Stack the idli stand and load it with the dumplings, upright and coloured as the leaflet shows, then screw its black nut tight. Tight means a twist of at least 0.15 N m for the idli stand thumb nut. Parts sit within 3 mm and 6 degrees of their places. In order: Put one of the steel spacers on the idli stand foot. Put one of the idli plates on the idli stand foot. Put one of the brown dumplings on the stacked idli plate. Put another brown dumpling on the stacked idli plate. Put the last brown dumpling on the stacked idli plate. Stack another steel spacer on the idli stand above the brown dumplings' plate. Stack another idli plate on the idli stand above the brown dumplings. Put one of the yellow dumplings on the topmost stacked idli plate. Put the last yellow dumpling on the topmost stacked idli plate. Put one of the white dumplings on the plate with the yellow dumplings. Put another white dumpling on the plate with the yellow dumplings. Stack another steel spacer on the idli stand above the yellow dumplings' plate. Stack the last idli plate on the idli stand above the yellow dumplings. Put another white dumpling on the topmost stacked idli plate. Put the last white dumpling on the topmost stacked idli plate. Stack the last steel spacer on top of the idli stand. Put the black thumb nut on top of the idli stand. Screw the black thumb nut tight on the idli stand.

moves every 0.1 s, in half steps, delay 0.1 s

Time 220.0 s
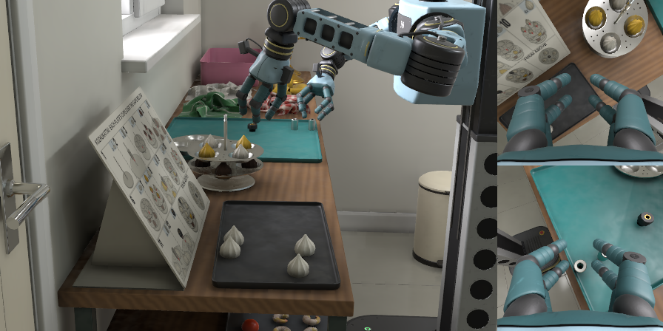C518 R548631791465568435412500548036t518474631i519526631m481526631r481475631e633556815 L502591621473594521562500578026t518521630i519479631m481479631r481521631e579557568

R503518499t500512500i500488500m500488500r500512500
R503508499t500511500i500489500m500489500r500511500
Rt500502499i500496498m500495498r500505498
Rt500503498i500493497m500490496r500509496
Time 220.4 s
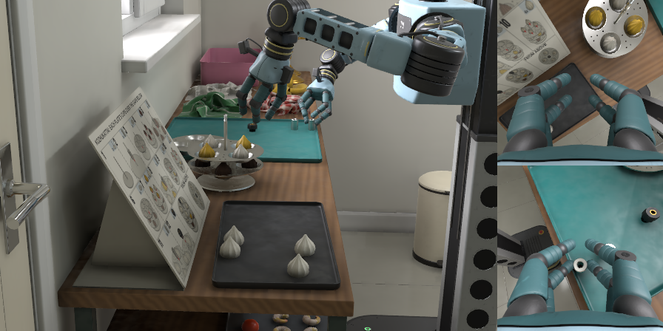C518 R548634791465568435412500548010t518488631i519514631m481517632r481484632e631557816 L503591621473594521562500578026t518521630i519479631m481479631r481521631e579557568

Rt500505496i500489494m500484492r500515493
Rt500506497
hold
hold
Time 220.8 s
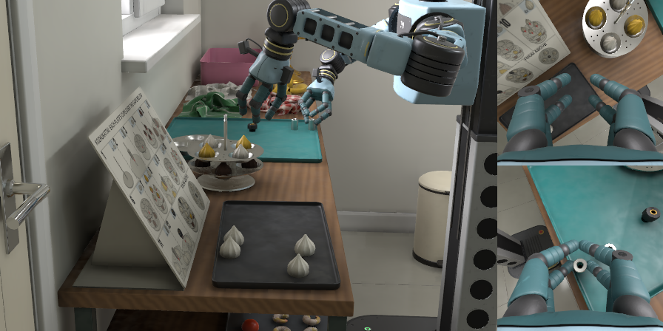C518 R548634791465568435412500548000t518492628i519505626m481516631r481484631e631557816 L502591621473594521562500578026t518521630i519479631m481479631r481521631e579557568

R499488496i500497499m500485494
R496474488
R483458464
R470446439
R456442411
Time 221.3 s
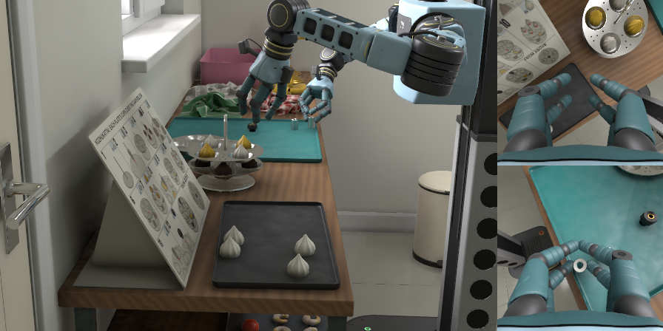C518 R548632790465568435412500548000t518492628i519505627m481516631r481484631e632556815 L502591622473594521562500578026t518521630i519479631m481479631r481521631e579557568

R446442393
R439448380
R437452375
R438454373
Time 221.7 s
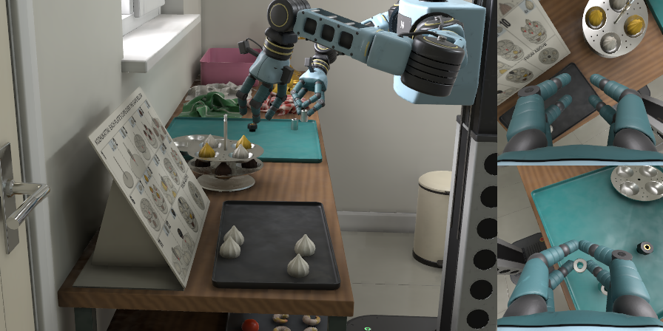C518 R539623775466569436412501548000t518492628i519505627m481516631r481484631e628555817 L502591621473594521562500578026t518521630i519479631m481479631r481521631e579557568

R436454371
R436454371
R437454369
R434454370
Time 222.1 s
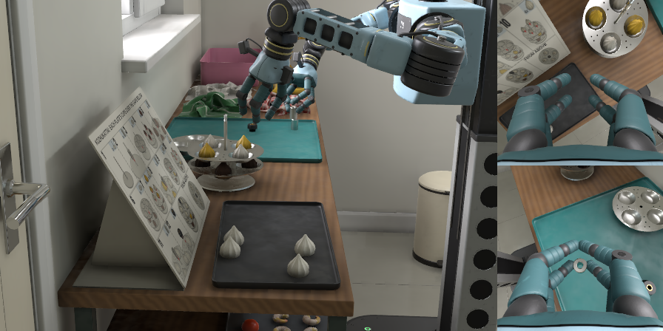C518 R530616755466569436412501547000t518492628i519505627m481516631r481484631e616556819 L502591621473594521562500578026t518521630i519479631m481479631r481521631e579557568

R434454370
R434454370e363510485
R434454370e358504471
R436454372
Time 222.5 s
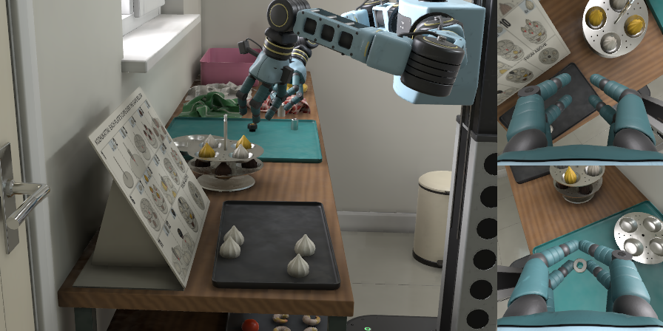C518 R520610735466568435412501547000t518492628i519505627m481516631r481484631e597559819 L502591621473594521562500579026t518521630i519479631m481479631r481521631e579557568

R436454372501500503500
R436454372
R436454372
R434454372e377486414
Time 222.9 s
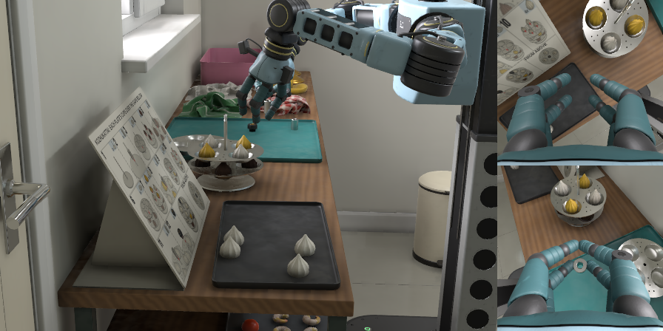C518 R510603716466569436412501547000t518492628i519505627m481516631r481484631e575559811 L502591621473594521562500579026t518521630i519479631m481479631r481521631e579557568

R436456372e385482404
R436456372e396480397
R436456372e405478387
R435456374e419478386
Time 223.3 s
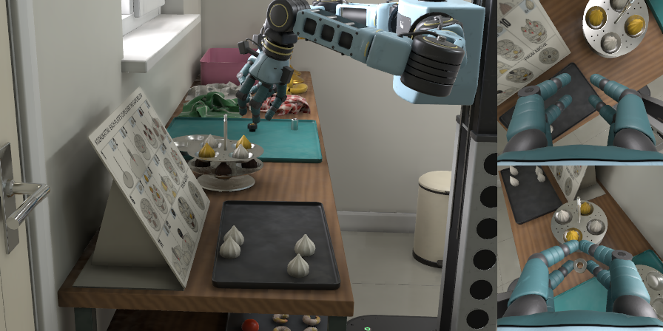C518 R500597696466569436412501547000t518492628i519505627m481516631r481484631e557557797 L502591621473594521562500579026t518521630i519479631m481479631r481521631e579557568

R437458375e427480378 Le497500501
R439464382e441484381
R446472393 Le497494501
R458488418
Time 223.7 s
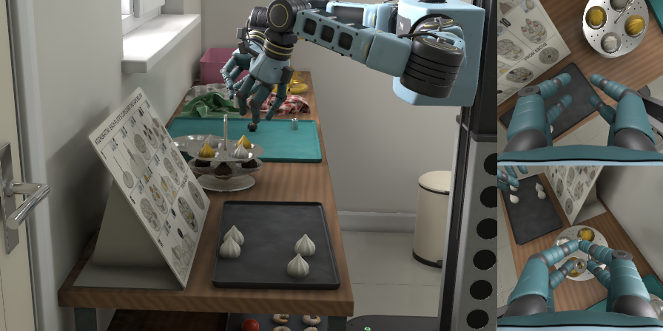C518 R490590676466569436412501547000t518492628i519505627m481516631r481484631e545553779 L502591621473594521562500579026t518521630i519479631m481479631r481521631e579557568

R472500446
R486506472
R493506489
hold
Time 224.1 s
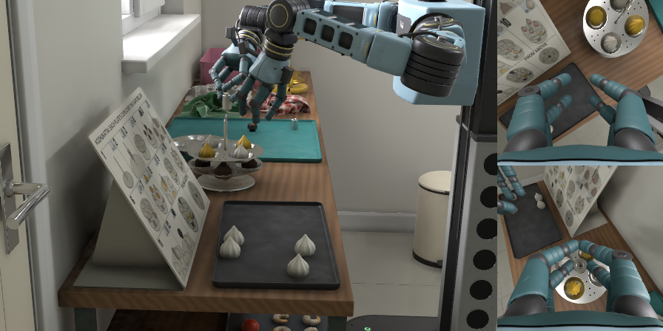C518 R485589665466569436412500547000t518492628i519505627m481516631r481484631e541553767 L502591621473594521562500579026t518521630i519479631m481479631r481521631e579557568

hold
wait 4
R503498503
R502498505
hold
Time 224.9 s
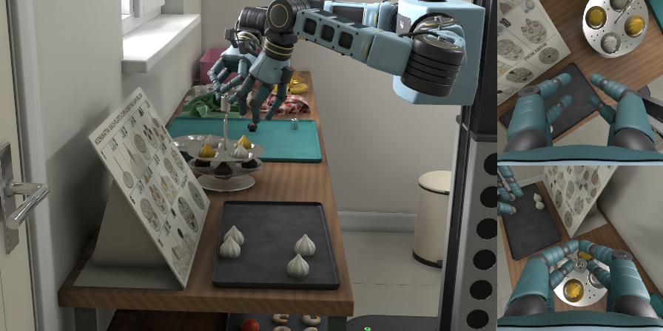C518 R484590664465568436412500547000t518492628i519505627m481516631r481484631e541553766 L502591621473594521562500578026t518521630i519479631m481479631r481521631e579557568

R502498505
hold
R503498503
hold
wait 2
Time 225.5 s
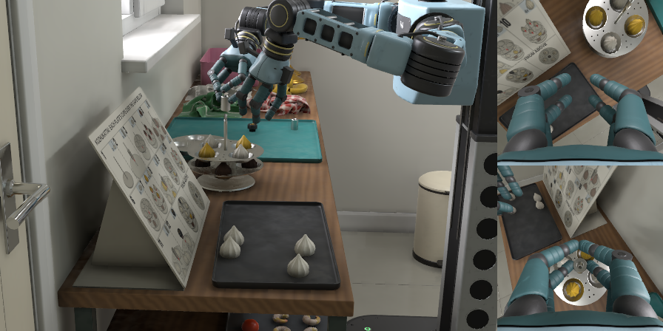C518 R484590665465568436412500547000t518492628i519505627m481516631r481484631e541553767 L502591621473594521562500578026t518521630i519479631m481479631r481521631e579557568

hold
R504500501
R503504499
R503508499
R503510499
R504512501
R504512501
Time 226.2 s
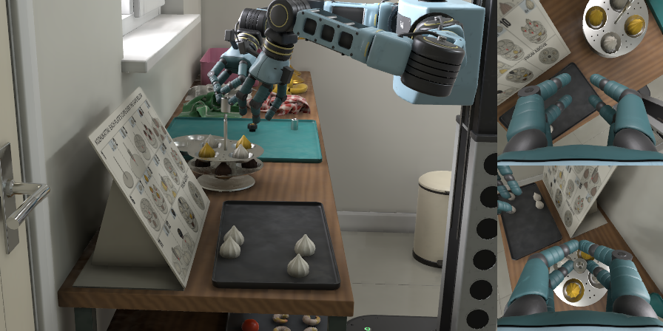C518 R484591664465568436412500547000t518492628i519505627m481516631r481484631e541553766 L502591621473594521562500578026t518521630i519479631m481479631r481521631e579557568

R503512503
R503512503
hold
hold
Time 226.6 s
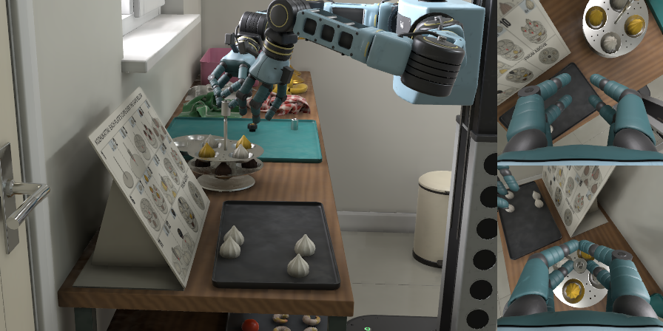C518 R484593664465568436412500547000t518492628i519505627m481516631r481484631e541554767 L502591621473594521562500578026t518521630i519479631m481479631r481521631e579557568

hold
hold
R502510501
R502526501
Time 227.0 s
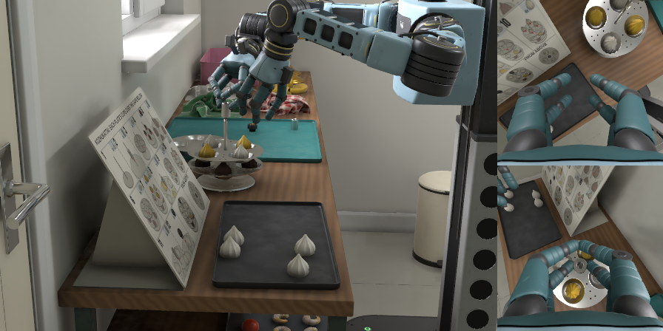C518 R484594664465568436412500547000t518492628i519505627m481516631r481484631e541555767 L502591621473594521562500578026t518521630i519479631m481479631r481521631e579557568

R502550501
R502570501
R501584503
R502586501
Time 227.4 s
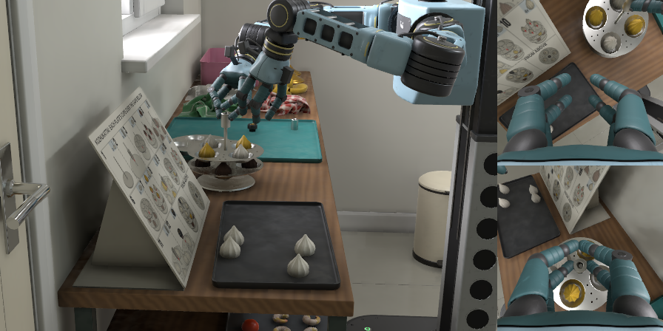C518 R484602664465568436412500547000t518492628i519505627m481516631r481484631e541558766 L502591621473594521562500578026t518521630i519479631m481479631r481521631e579557568

R504572501
R504556501
hold
R504516501
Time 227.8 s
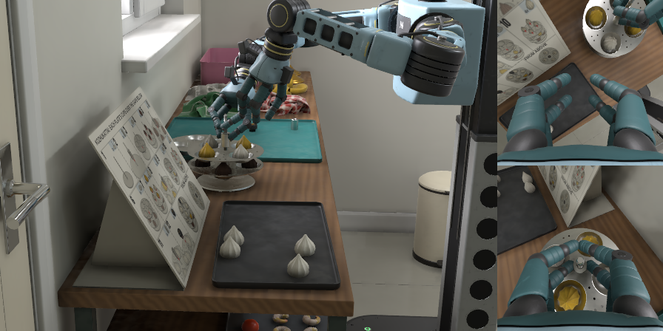C518 R484613664465568436412500547000t518492628i519505627m481516631r481484631e541564765 L502591621473594521562500578026t518521630i519479631m481479631r481521631e579557568

Rt500497501i500503501m500491496r500509496
Rt500489502i500513503m500502499r500498499
Rt500483503i500520504m500509500r500491500
Ri500518504m500510501r500489501
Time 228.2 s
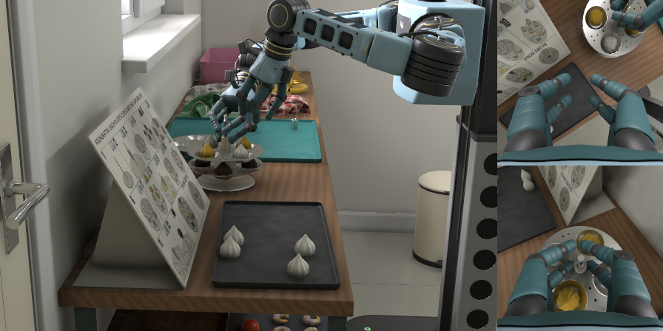C518 R484614664465568436412500547008t518486629i519511628m481517630r481483630e541565765 L502591621473594521562500578026t518521630i519479631m481479631r481521631e579557568

Ri500512502m500509501
Rm500505501r500495501
Rm500502500r500499500
hold
hold
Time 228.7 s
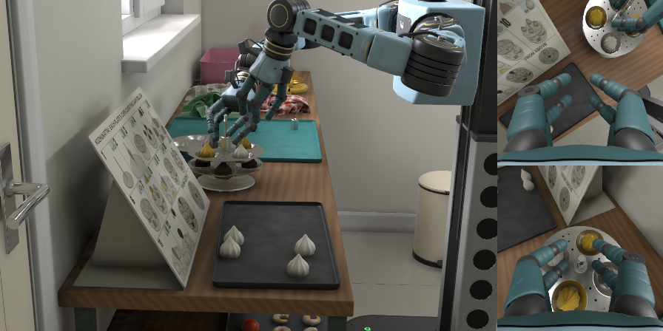C518 R484614664465568436412500547034t518475631i519525631m481526631r481474631e541565765 L502591621473594521562500578026t518521630i519479631m481479631r481521631e579557568

R507492511 L502488505t500513500i500486500m500486500r500513500
R513486523t500494500i500506500m500505500r500494500 L504478514500502500500t500525500i500475500m500474500r500525500
R524474548t500482500i500518500m500517500r500482500e512480551 L503474541502506501500t500535500i500464500m500464500r500535500
R528466573500498500500t500471500i500529500m500528500r500471500e520478570 L503480571503508503500t500528501i500468500m500468500r500532500
R520468598503496499500t500471500i500531500m500531500r500469500e527476581 L503496602505512504500t500519500
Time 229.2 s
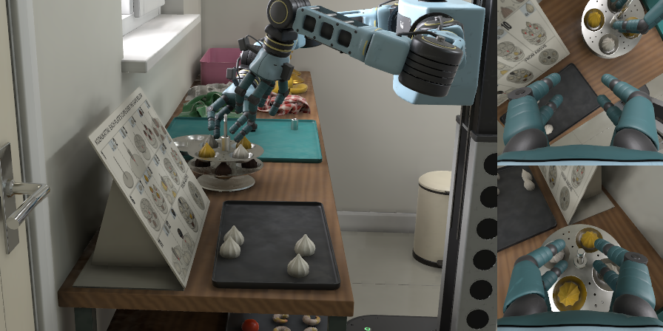C518 R485613666465568436412500547040t518472631i519528631m481528631r481472631e542564769 L503589622473594522562500578057t518538631i519465631m481465631r481535631e578556568

R502478617505492498500t500479499r500477499 L504512624507514504500
R487488631508490496500i500513499m500513499 L504526637507516504500
R478494640508488496500t500496500 L505534641509516505500e425518546
R474496643510486495500 L502540642509516505500
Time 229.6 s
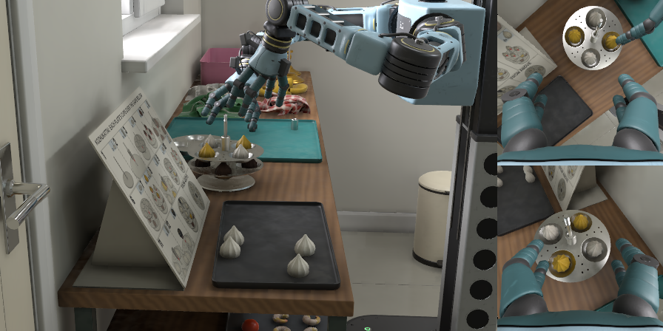C518 R486609683467570436411499545104t518439631i519560632m481560632r481440631e546561782 L502589640473593526568499574108t518562631i519438631m481439631r481562631e569559573

R473498647510486495500 L498542643509516505500
R471498647510486495500 L491542643509518505500
R471498647508486496500 L483544642511518506500
R471498647508486496500 L476544640510518508500
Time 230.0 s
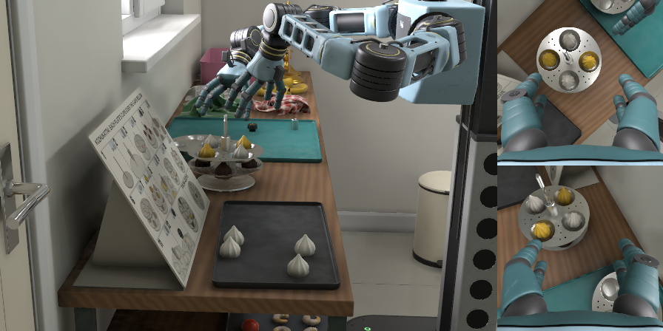C518 R482609705473574438408499539108t518438631i519562631m481562631r481438631e552563791 L501596662473591532574498567108t518562631i519438631m481438631r481562631e556562581

R471498647510486497500 L468544637510516508500
R472498645510488495500e512494515 L461544634509516510500
R472502645510488495500 L453544632509516510500e442522601
R471512642510488495500 L443544631509516510500e449522607
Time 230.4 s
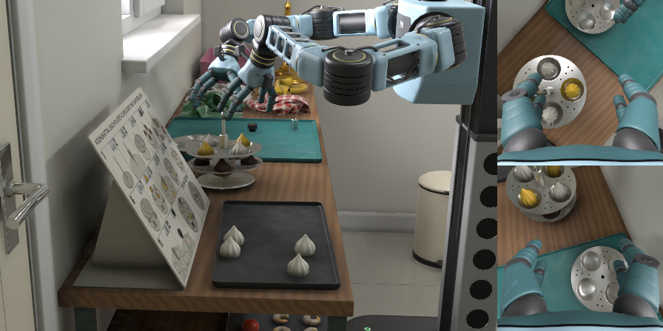C518 R477609727479577440405499532108t518438631i519562631m481562631r481438631e556563796 L496602683474589538580497560108t518562631i519438631m481437631r481562631e545567595

R473526636510488497500 L438542627509516510500
R476550619510490497500 L435544622509516510500
R481572599507492498500 L435550617509516510500
R486592571505494498500 L437560610509514510500
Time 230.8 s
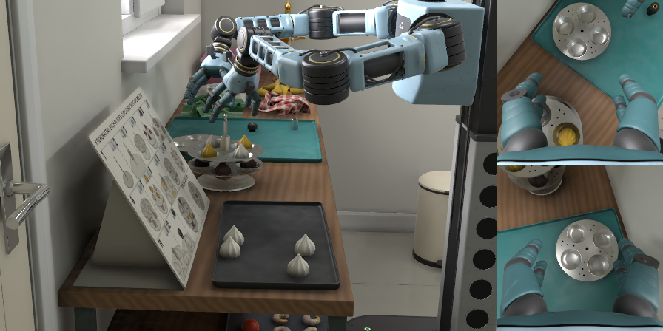C518 R472611746484580442404500526108t518438631i519562631m481562631r481438631e556564795 L488608701474586544584498554108t518562631i519438631m481438631r481562631e537570612

R493600546504496499500 L441572598508512509500
R498590525 L452584579506510506500
R501568511 L465592558506506506500
R503540503 L478582533
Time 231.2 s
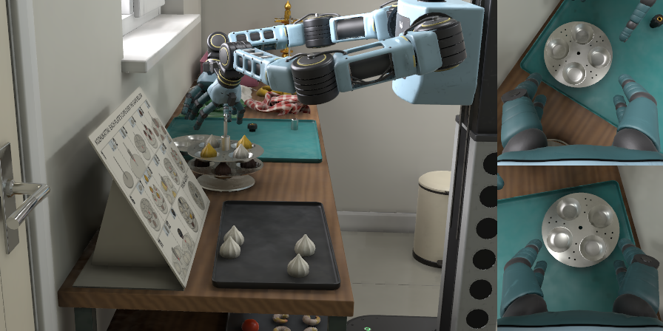C518 R469626758487581443403500523108t518438631i519562631m481562631r481438631e553569790 L477620720476584549589499546108t518562631i519438631m481438631r481562631e534574630

L489564513
L495540502
hold
L501508498499500502500
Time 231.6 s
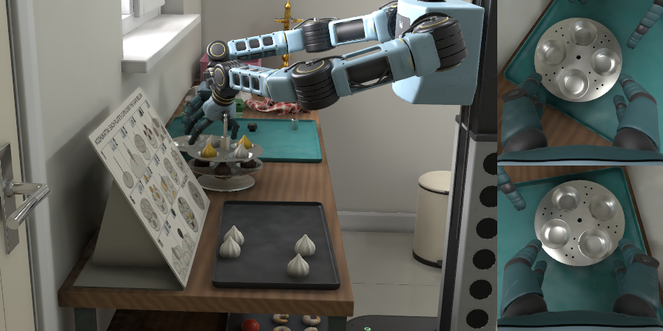C518 R469632759487582444403500523108t518438631i519562631m481562631r481438631e552572789 L474631724475582551589499545108t518562631i519438631m481438631r481562631e536579636

L501502496
hold
hold
hold
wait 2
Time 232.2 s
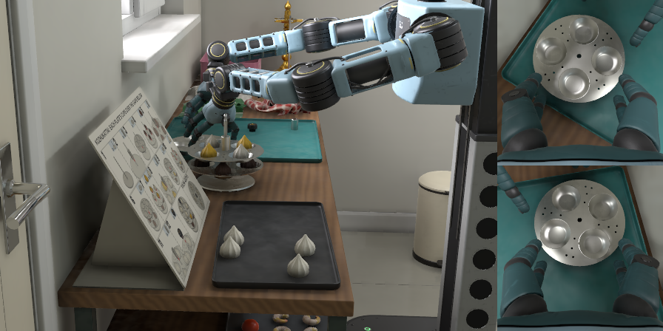C518 R469632759487582444403500523108t518438631i519562631m481562631r481438631e552572789 L474632724475582551589500545108t518562631i519438631m481438631r481562631e536579637

R504498495 L502498494
R504498493
L502498494
hold
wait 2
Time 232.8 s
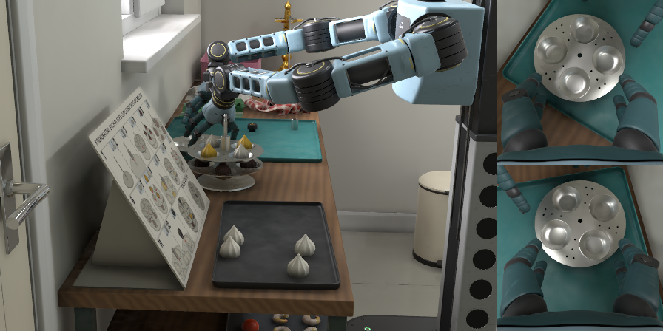C518 R470632758487582444403500523108t518438631i519562631m481562631r481438631e553572789 L474632724475582551589500545108t518562631i519438631m481438631r481562631e536579636

R503510497 L500510500502500501500
R501522496 L499522502
R501532496501500498500 L499532502
R501532496 L502534501
R504526495 L503528499
